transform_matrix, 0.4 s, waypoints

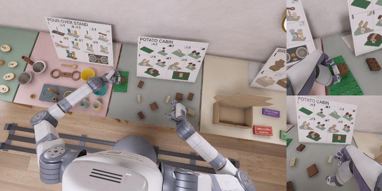R 403 -199 936, 15 44 -89, 95 -32 0, 40, tips 15 9 124, 15 84 125, 6 44 74, -10 40 66, -22 39 59. L 577 160 845, 4 -48 -87, -100 -6 -1, 15, tips 17 -26 124, 15 -67 125, 7 -45 62, -10 -43 56, -22 -42 51. Base. Camera 198 -68 1904, 26 4 -96, 15 -99 0
right matrix: 0.287 0.946 0.149 0.403 0.839 -0.324 0.438 -0.199 0.463 0.000 -0.887 0.936; gripper: 0.040; thumb: 0.015 0.009 0.124; index: 0.015 0.084 0.125; middle: 0.006 0.044 0.074; ring: -0.010 0.040 0.066; little: -0.022 0.039 0.059
left matrix: 0.050 -0.998 0.038 0.577 -0.873 -0.062 -0.484 0.160 0.486 -0.010 -0.874 0.845; gripper: 0.015; thumb: 0.017 -0.026 0.124; index: 0.015 -0.067 0.125; middle: 0.007 -0.045 0.062; ring: -0.010 -0.043 0.056; little: -0.022 -0.042 0.051
base: 0.000 0.000 0.000

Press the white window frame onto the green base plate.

right matrix: 0.287 0.946 0.149 0.404 0.839 -0.324 0.438 -0.199 0.462 -0.001 -0.887 0.935; index: 0.016 0.085 0.125; little: -0.021 0.040 0.059
left matrix: 0.031 -0.999 0.018 0.575 -0.873 -0.036 -0.486 0.160 0.487 -0.001 -0.874 0.846; gripper: 0.000; thumb: 0.018 -0.045 0.119; index: 0.017 -0.051 0.121; ring: -0.011 -0.043 0.056; little: -0.021 -0.041 0.051
